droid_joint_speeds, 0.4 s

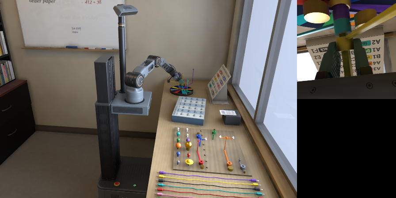R joints -66 69 52 -55 54 -79, 448 551 104, 72 -4 -70, 5 100 0, 25. Torso joints 573. Base. Camera 348 -1697 896, -9 91 -40, 99 11 1

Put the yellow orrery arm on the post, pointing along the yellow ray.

[0.00, 0.03, -0.02, -0.01, 0.00, 0.01, 0.60, 0.000, 0.000, 0.000, 0.000]
